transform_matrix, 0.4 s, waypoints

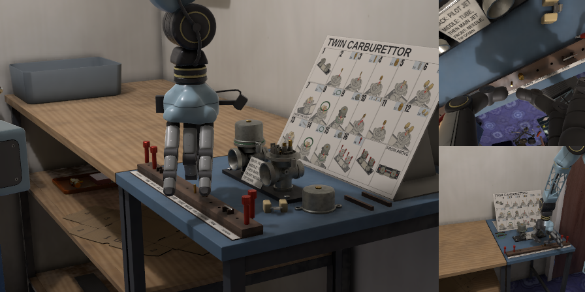R 590 117 852, 0 1 -100, -66 -75 -1, 13, tips 0 -19 158, 30 125 157, 0 17 160, -30 124 157. Base. Camera -172 -953 1232, 59 77 -24, 79 -62 -3
matrix: 0.754 -0.657 0.001 0.590 -0.657 -0.754 0.009 0.117 -0.005 -0.007 -1.000 0.852; gripper: 0.013; thumb: 0.000 -0.019 0.158; index: 0.030 0.125 0.157; middle: 0.000 0.017 0.160; ring: -0.030 0.124 0.157
base: 0.000 0.000 0.000

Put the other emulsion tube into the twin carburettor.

matrix: 0.756 -0.654 -0.001 0.591 -0.654 -0.756 0.010 0.116 -0.008 -0.007 -1.000 0.835
